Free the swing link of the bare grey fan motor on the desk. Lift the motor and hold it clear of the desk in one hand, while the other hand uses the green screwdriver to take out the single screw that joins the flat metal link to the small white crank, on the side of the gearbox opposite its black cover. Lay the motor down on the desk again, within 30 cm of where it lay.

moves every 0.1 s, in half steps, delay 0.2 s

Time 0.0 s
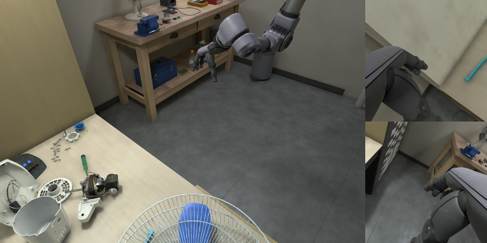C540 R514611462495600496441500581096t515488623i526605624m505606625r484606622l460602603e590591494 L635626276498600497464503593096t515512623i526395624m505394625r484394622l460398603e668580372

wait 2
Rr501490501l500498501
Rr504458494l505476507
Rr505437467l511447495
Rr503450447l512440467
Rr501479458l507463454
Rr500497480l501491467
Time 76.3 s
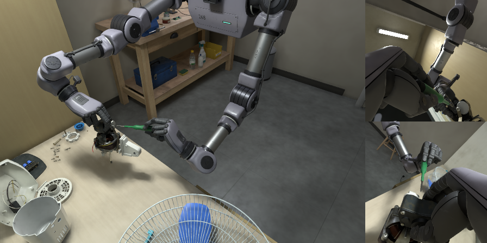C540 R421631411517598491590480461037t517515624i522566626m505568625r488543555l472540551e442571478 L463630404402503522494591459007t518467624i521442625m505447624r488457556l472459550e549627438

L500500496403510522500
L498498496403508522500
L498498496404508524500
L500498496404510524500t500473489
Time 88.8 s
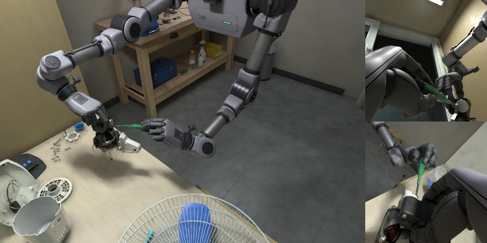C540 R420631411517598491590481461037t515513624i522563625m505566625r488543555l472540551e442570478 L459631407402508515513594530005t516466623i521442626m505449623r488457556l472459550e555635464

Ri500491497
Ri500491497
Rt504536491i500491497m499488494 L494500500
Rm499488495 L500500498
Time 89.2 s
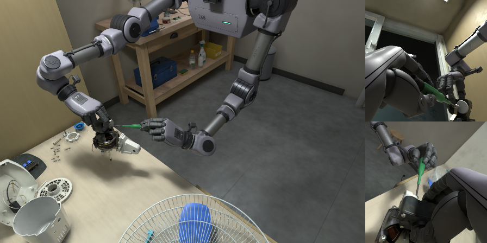C540 R420631411517598491590481461037t516512624i522563625m505566625r488543555l472540551e442570478 L459631407401508515512594531005t516465623i521442625m505449623r488457556l472459550e555635465

Ri500491497 L506500498
Rt504537490i500491497m499488494 L510500497
Ri500489497m499487494 L510500495492500503500
Rt502535490i500487496 L510502495457504512500t505478491i498520491m500502499
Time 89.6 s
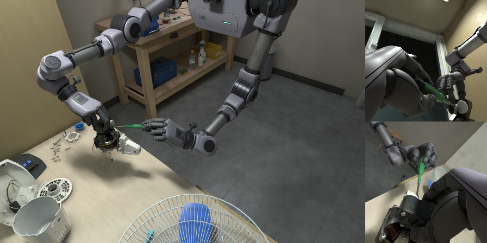C540 R421631411517598491590480461037t517515624i522565625m505568625r488543555l472540551e442571478 L461631406401508515512594531005t516465623i521441626m505449623r488457556l472459550e557635465

Rt501533491i499486496m499485494 L508504495421508519500t503483494i499518493m500499501
Ri499485495 L503504494408508524500t503481493i498519492
Ri499485495 L501504494406508524500t503478491i498521491m500501499
Ri499486495 L500504494406510524500t504475490i498522490m500504498
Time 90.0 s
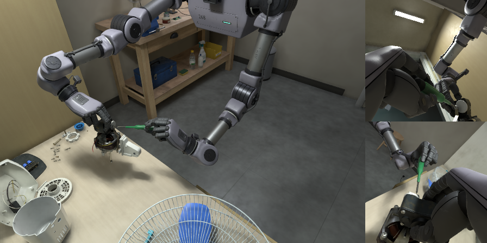C540 R421631411517598491590480461037t518516624i522566626m505568625r488543555l472540551e442571478 L463632406401503516500598482006t517466623i521441626m505448624r488457556l472459550e553632450

Rt501533491i500486496 L500504494404510524500t504474490i498523490
Ri500486496 L497504492403510522500t504474489
Ri500486496 L498504494403510522500
Rt501533491i500486495 L497500492404510524500
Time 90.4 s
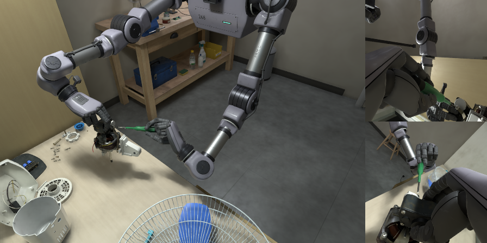C540 R421631411517598491590480461037t517516624i522566626m505568625r488543555l472540551e442571478 L463633405402499521482561423005t517465623i522441626m505449624r488457556l472459550e548624433

Rt501533491i500486495 L497500492404508524500
L497500492403508522500
Ri500486496 L499498492403508522500
Rt501533491i500486496 L497496492406510524500
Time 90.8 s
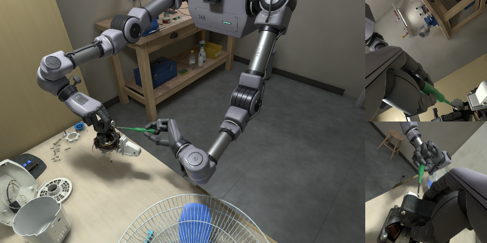C540 R421631411517598491590480461037t517516624i522566625m505569625r488543555l472540551e442571478 L462633404404499528472490405005t517465623i522441626m505449624r488457556l472459550e550621426

Ri500486496 L497496492406510524500
Ri500486496 L498494494405508522500t503475489i498524489
Ri500486496m499484493 L498492496407508522500
Rt501533491i500486496 L498492496408508524500
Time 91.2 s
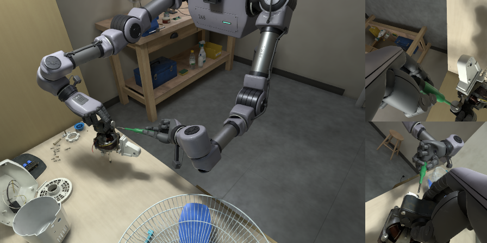C540 R421631411517598491590480461037t516516624i522566626m505569625r488543555l472540551e442571478 L462632403406505533475424440005t517465623i522441626m505449624r488457556l472459550e555624428

Ri500486496 L498492498408508524500
Ri500486496 L498492500406508524500
Ri500486495 L498492502406508524500
Ri500486495 L498492502406508526500
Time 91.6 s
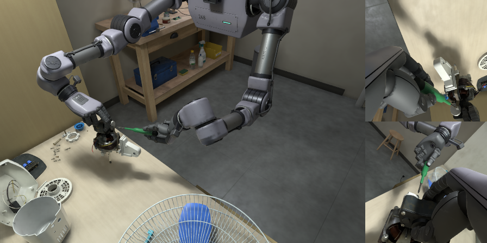C540 R421631411518598491590480461037t516516624i522566626m505569625r488543555l472540551e442571478 L462631402407512533489401507005t516465623i522441626m505449624r488457556l472459550e562629436

Ri500486495 L500494502408508526500
Ri500486496 L500494504408506524500
Ri500486496 L499494506408506524500
Ri500486496 L499498506416506523500
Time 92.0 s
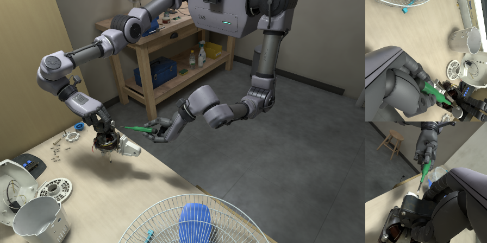C540 R421631411518598491590480461037t516516624i522566625m505569625r488543555l472540551e442571478 L462630403406518528508430571005t516465623i522441626m505449624r488457556l472459550e570635452

Ri500486496 L499500506426506522500
Ri500486496 L500500502445504517500t503476490m500503499
Ri500486496 L500502498477500508500
Ri500486496
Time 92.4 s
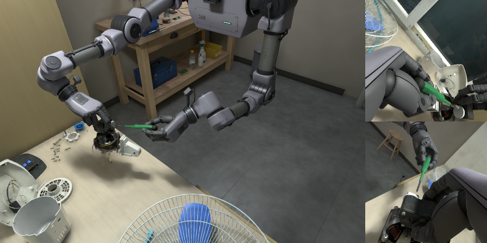C540 R421631411517598491590480461037t516516624i522566626m505569625r488543555l472540551e442571478 L462629404404518523520481596005t516465623i522441626m505448624r488457556l472459550e574637466

Ri500486495 Lt502483494i498520492m500500499
Ri500486495 L498500500500500500500t502484495i498519492m500499500
Ri500486495
Ri500486496
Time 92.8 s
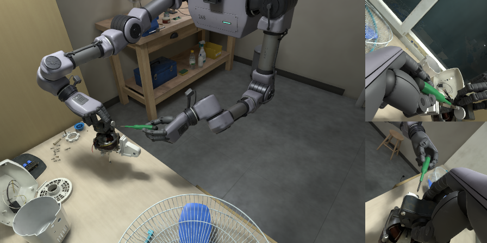C540 R421631411517598491590480461037t516516624i522566626m505569625r488543555l472540551e442571478 L462629404404518522519483597006t515466624i521441626m505447624r488457556l472459550e574637466

Ri500486496
Ri500486496
Ri500486496
Ri500486496
